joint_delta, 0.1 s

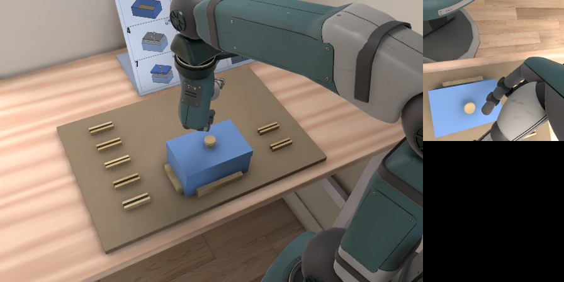R joints 15 -8 116 73 -114, 375 -121 212, 9 -59 -80, -13 79 -60, 44, tips 16 -19 121, 20 41 116, 6 40 64. Torso joints 491. Base. Camera 117 355 777, 30 -57 -76, -85 -52 6

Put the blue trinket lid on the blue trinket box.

done
